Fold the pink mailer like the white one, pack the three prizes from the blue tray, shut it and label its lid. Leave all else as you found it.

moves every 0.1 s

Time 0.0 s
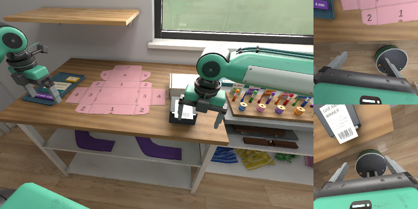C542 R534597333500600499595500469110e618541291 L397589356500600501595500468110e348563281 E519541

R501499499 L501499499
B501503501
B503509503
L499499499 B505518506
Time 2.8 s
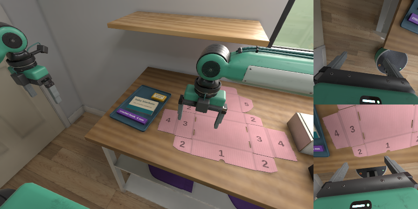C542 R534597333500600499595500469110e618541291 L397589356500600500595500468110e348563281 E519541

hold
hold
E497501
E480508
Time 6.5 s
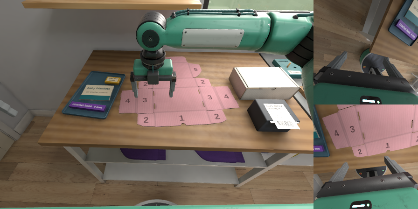C549 R497594339500600499600500502110e590538328 L373600319523597507596476516110e341578229 E499549

L522507509501499494500e503514512
L524506510501500494500e503512513
L526505510501501494500e504513516
L528503511501501495500e504512517
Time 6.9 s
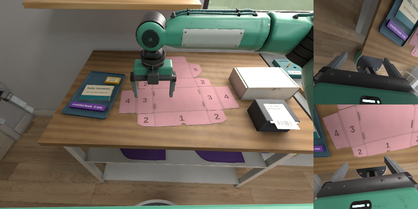C549 R497594339500600499600500502110e590538328 L383603324531595508594468515110e342584235 E499549

L530502511502501495500e505512519
L531500512501502495500e505510522
L532499512501503495500e505509523
L533498512501503495500e506507524
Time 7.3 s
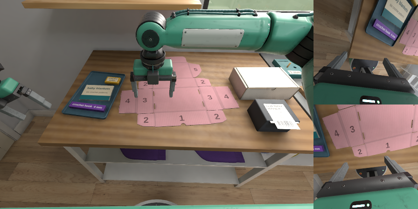C549 R497594339500600499600500502110e590538328 L396603329538592508592461512110e344588244 E499549

L534498511500503496500e507507526
L534497511500503497500e507505528
L534496510499503498500e507503529
L533496509499502499500e508500529
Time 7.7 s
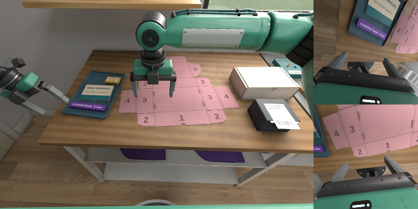C549 R497594339500600499600500502110e590538328 L410602334542591505590458508110e347590255 E499549

L532496509499502500500e509498530
L531496508498503501500e509496530
L529495507498503502500e509493530
L528495506498502503500e509491529
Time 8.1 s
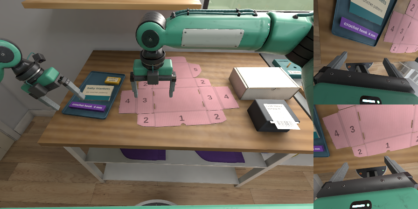C549 R497594339500600499600500502110e590538328 L423601338539592500592461506110e350588267 E499549

L527495505498502504500e510490529
L524494504499502505500e510486528
L523494504499502505500e509484526
L521494503499502505500e509483524
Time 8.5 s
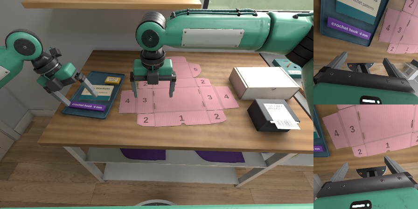C549 R497594339500600499600500502110e590538328 L433599340533594497594468505110e354582279 E499549

L519494503499501506500e509481523
L516494502500500507500e509481521
L514494502500501507500e509482519
L512494502500501506500e510481518
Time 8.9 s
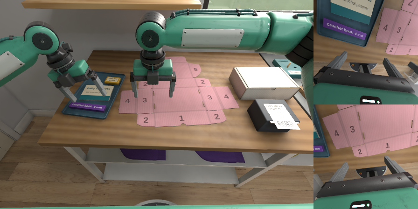C549 R497594339500600499600500502110e590538328 L440598342523597496597477504110e357574288 E499549

L510494502501500506500e508480515
L508494501501499507500e508481514
L507494501501499507500e508480513
L506495501501500506500e506481510
